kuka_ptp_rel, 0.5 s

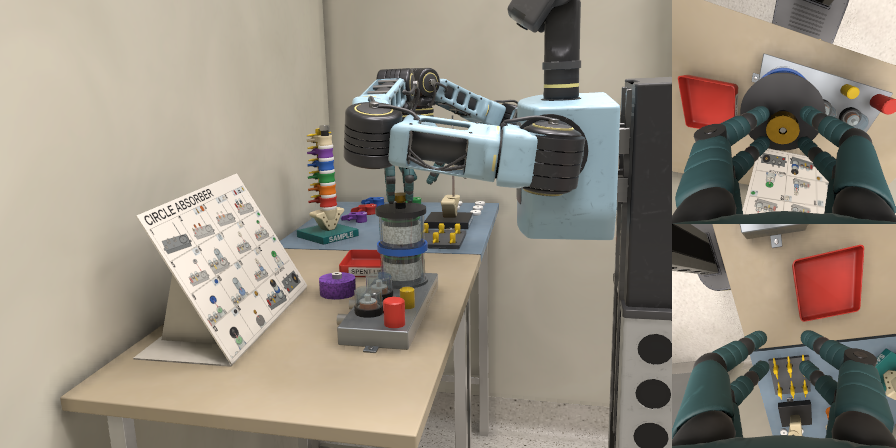R joints 63 75 -40 127 -81 112 -123, 361 -298 219, 1 1 -100, 99 -11 1, 33, tips 19 -25 131, 19 25 131, -19 25 131, -19 -25 131. L joints 98 5 -78 95 -81 101 -164, 367 -66 225, 0 0 -100, -26 97 0, 30, tips 19 24 131, 19 -23 131, -19 -24 131, -19 23 131. Torso joints 701. Base. Camera 69 1327 506, 29 -93 -23, -96 -29 -5

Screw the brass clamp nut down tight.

R: GRIP(33.6)
L: PTP_REL {A1 2.31, A2 0.25, A3 -2.20, A4 -0.31, A5 2.12, A6 -2.16, A7 56.34}
L: GRIP(30.3)
